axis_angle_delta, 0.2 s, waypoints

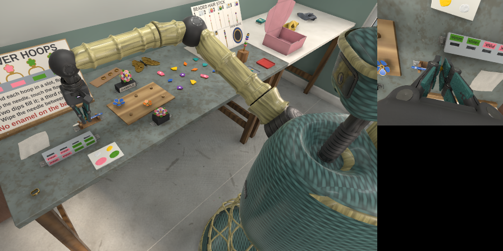R 840 -157 83, 1 -1 -100, 70 71 0, 8. Base. Camera 391 396 706, 5 -69 -72, -99 -15 7

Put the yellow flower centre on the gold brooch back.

position: -5.8 -2.3 0.0; rotation: -0.01 0.07 1.00 12.0; gripper: 0.8
base: 0.0 0.0 0.0
